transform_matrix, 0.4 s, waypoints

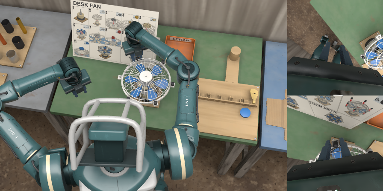R 594 -135 132, 0 0 -100, 19 -98 0, 27. L 406 125 228, 1 1 -100, 33 -94 0, 29. Base. Camera -296 -85 1574, 43 -3 -90, -15 -99 -4
right matrix: 0.981 0.193 0.003 0.594 0.193 -0.981 -0.004 -0.135 0.002 0.004 -1.000 0.132; gripper: 0.027
left matrix: 0.943 0.333 0.008 0.406 0.333 -0.943 0.006 0.125 0.010 -0.003 -1.000 0.228; gripper: 0.029
base: 0.000 0.000 0.000

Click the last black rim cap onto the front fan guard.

right matrix: 0.987 0.158 0.003 0.570 0.158 -0.987 -0.003 -0.159 0.003 0.004 -1.000 0.181
left matrix: 0.943 0.333 0.009 0.407 0.332 -0.943 0.006 0.125 0.010 -0.003 -1.000 0.228
